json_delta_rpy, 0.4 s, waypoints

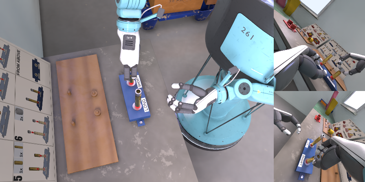R 461 -219 103, -1 -2 -100, 74 67 -2, 23, tips 15 28 124, 24 66 126, 6 66 126. L 399 -86 62, 43 -90 0, -90 -43 0, 31, tips 15 -24 125, 21 -69 125, 4 -70 125. Base. Camera 722 67 720, -32 -32 -89, -74 68 3

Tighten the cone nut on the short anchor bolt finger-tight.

{"right": {"position": {"x": 2.1, "y": -0.6, "z": 0.0}, "rotation": {"roll": 0.5, "pitch": 0.3, "yaw": 35.0}, "grip": 0.25, "thumb": {"thumb_x": 0.1, "thumb_y": 0.5, "thumb_z": 0.0}, "index": {"index_x": -0.1, "index_y": 0.6, "index_z": 0.0}, "middle": {"middle_x": 0.0, "middle_y": 0.1, "middle_z": 0.0}}, "left": {"position": {"x": 0.1, "y": 0.1, "z": 0.0}, "thumb": {"thumb_x": 0.2, "thumb_y": 0.1, "thumb_z": 0.0}, "index": {"index_x": 0.0, "index_y": -0.1, "index_z": 0.0}, "middle": {"middle_x": 0.0, "middle_y": 0.6, "middle_z": 0.1}}, "base": {"forward": 0.0, "left": -0.1, "turn_left": 0.0}}
